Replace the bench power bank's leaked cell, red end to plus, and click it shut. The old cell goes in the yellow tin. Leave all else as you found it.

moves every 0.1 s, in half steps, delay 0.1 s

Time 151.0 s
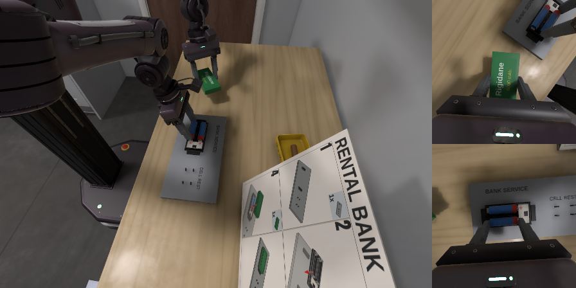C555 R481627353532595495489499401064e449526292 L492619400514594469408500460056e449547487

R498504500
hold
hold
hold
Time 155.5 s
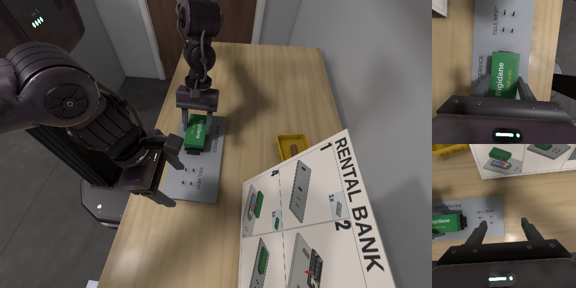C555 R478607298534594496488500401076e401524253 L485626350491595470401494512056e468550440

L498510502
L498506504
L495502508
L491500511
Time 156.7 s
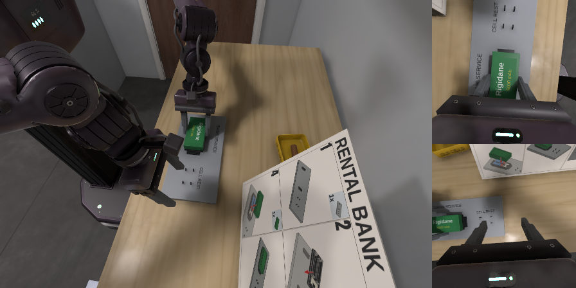C555 R478607298534594496488500401076e401524253 L484629350496594466401500511056e467553444

hold
hold
L498506504
L498512502
L498516502
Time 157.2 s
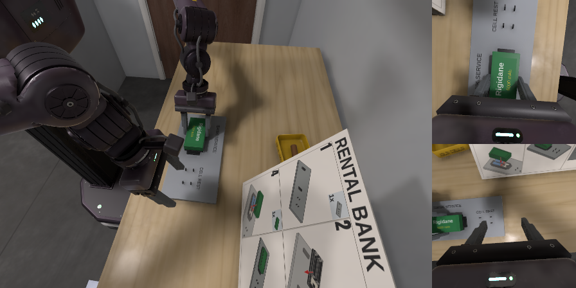C555 R478607298534594496488500401076e401524253 L485629350496594466401500511056e467553444

L498522502
L498526502
L498528502
hold
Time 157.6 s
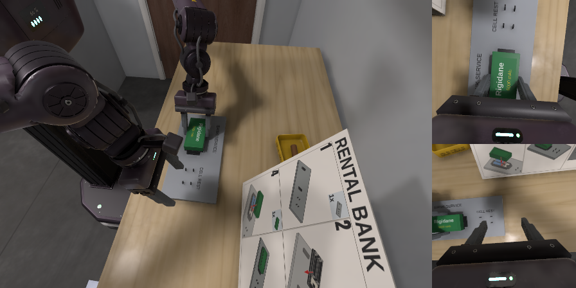C555 R478607298534594496488500401076e401524253 L485630350496594466401500511056e467553443

L496526504
L496516504
L496506504
L496498502
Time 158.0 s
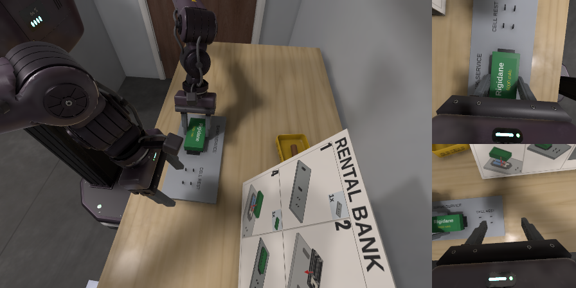C555 R478607298534594496488500401076e401524253 L485630350496594466401500511056e467553444

L496494502
hold
L496492502
hold
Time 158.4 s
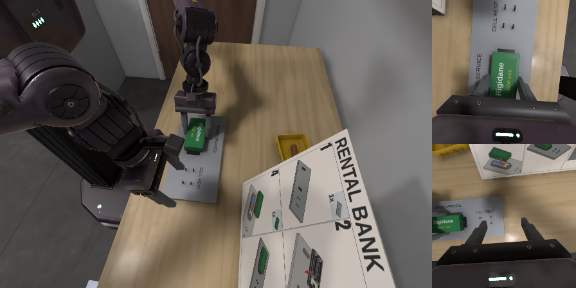C555 R478607298534594496488500401076e401524253 L485630350496594466401500511056e467553444

hold
L498496502
L498498502500502500524
hold
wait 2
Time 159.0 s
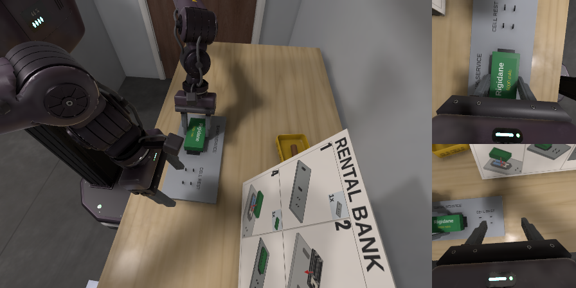C555 R478607298534594496488500401076e401524253 L485630350496594466401500511056e467553444

hold
hold
L498498504
L497484506
